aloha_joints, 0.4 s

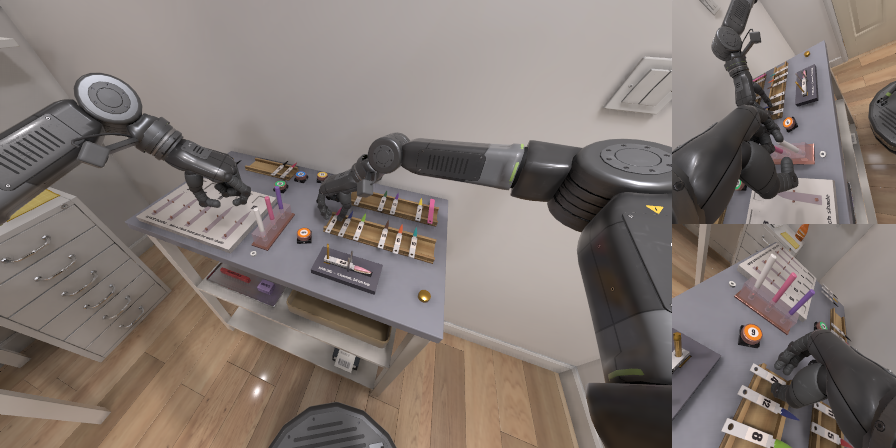R joints 109 35 -107 86 111 -42 -17, 573 -73 46, 1 4 -100, 49 87 4, 17, tips 15 30 125, 24 62 126, 6 63 126, -10 41 66, -22 39 59. L joints 99 42 -75 80 121 -82 -54, 524 155 139, 0 -5 -100, 6 100 -5, 13, tips 17 -27 106, 18 -67 107, 7 -43 74, -9 -40 66, -21 -39 59. Torso joints 211. Base. Head -8 38. Camera 142 -12 448, 70 -11 -71, -14 -99 2
[1.723, 0.741, -1.309, 1.400, 2.111, -1.434, -0.934, 0.13, 0.017, -0.027, 0.106, 0.018, -0.067, 0.107, 0.007, -0.043, 0.074, -0.009, -0.040, 0.066, -0.021, -0.039, 0.059, 1.897, 0.603, -1.867, 1.508, 1.941, -0.741, -0.288, 0.18, 0.015, 0.030, 0.125, 0.024, 0.062, 0.126, 0.006, 0.063, 0.126, -0.010, 0.041, 0.066, -0.022, 0.039, 0.059, 0.211, 0.000, 0.000, 0.000, -0.140, 0.662]

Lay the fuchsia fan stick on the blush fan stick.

[1.723, 0.741, -1.309, 1.398, 2.111, -1.434, -0.935, 0.13, 0.017, -0.028, 0.106, 0.017, -0.066, 0.107, 0.007, -0.043, 0.074, -0.010, -0.040, 0.066, -0.021, -0.039, 0.059, 1.884, 0.594, -1.863, 1.495, 1.942, -0.746, -0.311, 0.19, 0.014, 0.030, 0.125, 0.024, 0.063, 0.126, 0.006, 0.063, 0.126, -0.010, 0.041, 0.066, -0.021, 0.039, 0.059, 0.211, 0.000, 0.000, 0.000, -0.139, 0.661]
